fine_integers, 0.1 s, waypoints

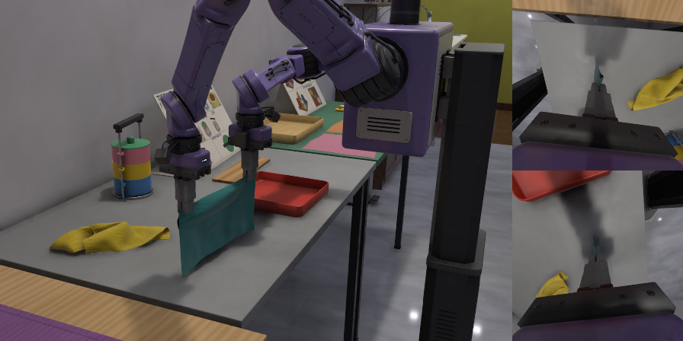R 375 71 154, 0 0 -100, -99 13 0, 2. L 406 322 154, 1 0 -100, 99 -13 1, 2. Base. Camera -153 1262 577, 38 -88 -30, -92 -40 1
37461,7052,15412,-20761,23567,15,197,40640,32221,15435,23539,20714,47,195,0,0,0

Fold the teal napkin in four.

36156,7407,16483,-19617,24625,33,66,41815,32159,16363,24528,19542,35,0,15,0,2
